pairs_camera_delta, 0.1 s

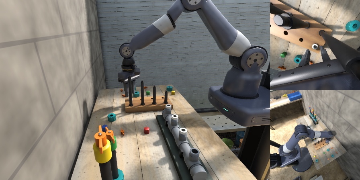R -27 14 803, 4 92 39, -68 32 -67, 36. Base. Camera 401, -4 -92 -39

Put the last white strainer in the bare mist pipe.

position x=+0 y=+3 z=+1
